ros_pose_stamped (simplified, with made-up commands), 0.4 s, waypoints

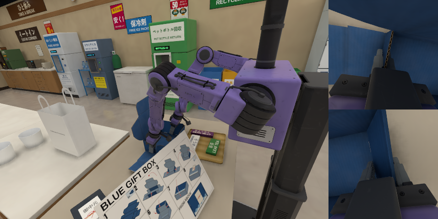R 530 -108 30, 34 3 -94, 7 -100 0, 45. L 549 128 27, 26 2 -96, 7 -100 0, 7. Base. Camera 59 687 637, 50 -75 -43, -85 -52 -9
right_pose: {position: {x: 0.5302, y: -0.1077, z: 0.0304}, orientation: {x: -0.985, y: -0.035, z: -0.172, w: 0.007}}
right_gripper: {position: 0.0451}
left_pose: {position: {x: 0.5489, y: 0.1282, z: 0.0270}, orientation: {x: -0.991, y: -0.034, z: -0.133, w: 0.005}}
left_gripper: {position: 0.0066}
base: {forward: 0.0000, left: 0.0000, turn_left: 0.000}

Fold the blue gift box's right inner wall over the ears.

right_pose: {position: {x: 0.5323, y: -0.1244, z: 0.0262}, orientation: {x: -0.984, y: -0.031, z: -0.171, w: 0.035}}
right_gripper: {position: 0.0365}
left_pose: {position: {x: 0.5498, y: 0.1276, z: 0.0233}, orientation: {x: -0.991, y: -0.032, z: -0.129, w: 0.001}}
left_gripper: {position: 0.0057}
base: {forward: 0.0002, left: 0.0000, turn_left: 0.000}
